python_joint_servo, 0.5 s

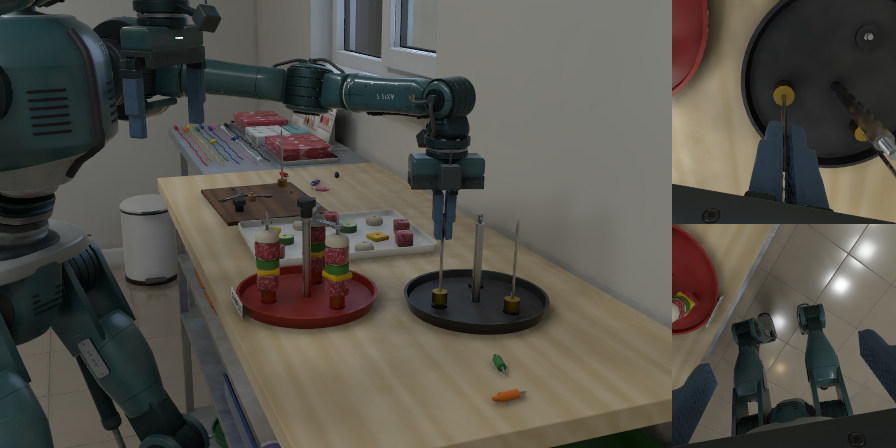R joints 116 29 -85 110 -62 98 -95, 345 -69 333, 0 0 -100, 0 -100 0, 110. L joints 83 23 -76 46 -103 93 140, 627 237 136, 0 0 -100, 88 47 0, 4. Torso joints 386. Base. Camera 967 -852 499, -42 86 -30, 90 44 0
right.servo_j([2.032, 0.505, -1.475, 1.925, -1.076, 1.717, -1.664])
right.gripper.move(0.110)
left.servo_j([1.447, 0.396, -1.325, 0.799, -1.791, 1.630, 2.447])
left.gripper.move(0.004)
torso.move(0.386)
base.move(0.000, 0.000, 0.000)

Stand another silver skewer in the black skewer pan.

right.servo_j([2.032, 0.506, -1.475, 1.925, -1.076, 1.717, -1.665])
left.servo_j([1.462, 0.403, -1.372, 0.810, -1.756, 1.607, 1.350])
left.gripper.move(0.000)
